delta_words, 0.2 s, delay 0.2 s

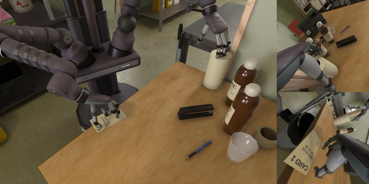R -156 614 468, 29 87 -40, 82 -1 57, 43, tips 15 0 137, 15 83 137, 7 35 80, -9 32 71, -22 32 63. L 303 437 733, 0 100 0, -43 0 90, 114, tips 15 24 137, 21 -109 141, 4 -109 141, -13 -110 136, -28 -111 118. Camera 648, -3 69 72, 100 5 0

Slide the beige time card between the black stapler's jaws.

R left 22 up 7 away 5 tipaway 9 tipright 5 close 14t500510484i500492488m500500500r500500500l500500500 L right 0 tipaway 0
